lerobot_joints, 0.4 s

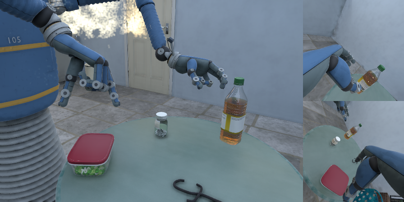R joints 107 22 64 122 -131 -70 74, 603 -31 950, 19 -28 -94, 85 53 1, 107, tips 26 -15 197, 27 165 198, 11 70 119, -19 64 106. L joints 111 49 20 94 152 -39 -134, 856 482 924, 69 -56 -45, -63 -78 0, 99, tips 27 -12 198, 42 -137 200, 11 -138 200, -19 -64 106. Torso joints 284. Camera 1162 -535 1233, -49 79 -36, 85 53 1
{"right_j1.pos": 107.3, "right_j2.pos": 22.5, "right_j3.pos": 64.4, "right_j4.pos": 121.8, "right_j5.pos": -131.3, "right_j6.pos": -70.4, "right_j7.pos": 74.1, "right_grip.pos": 69, "right_thumb_x.pos": 26.5, "right_thumb_y.pos": -15.1, "right_thumb_z.pos": 197.0, "right_index_x.pos": 26.7, "right_index_y.pos": 164.7, "right_index_z.pos": 198.3, "right_middle_x.pos": 10.8, "right_middle_y.pos": 69.9, "right_middle_z.pos": 119.5, "right_ring_x.pos": -18.6, "right_ring_y.pos": 64.4, "right_ring_z.pos": 106.0, "left_j1.pos": 111.3, "left_j2.pos": 49.0, "left_j3.pos": 19.7, "left_j4.pos": 93.9, "left_j5.pos": 152.5, "left_j6.pos": -38.7, "left_j7.pos": -134.1, "left_grip.pos": 65, "left_thumb_x.pos": 26.5, "left_thumb_y.pos": -12.3, "left_thumb_z.pos": 198.5, "left_index_x.pos": 41.5, "left_index_y.pos": -137.5, "left_index_z.pos": 199.7, "left_middle_x.pos": 10.7, "left_middle_y.pos": -137.5, "left_middle_z.pos": 199.9, "left_ring_x.pos": -18.6, "left_ring_y.pos": -64.3, "left_ring_z.pos": 106.2, "t1.pos": 283.5}

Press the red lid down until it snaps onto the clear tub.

{"done": true}
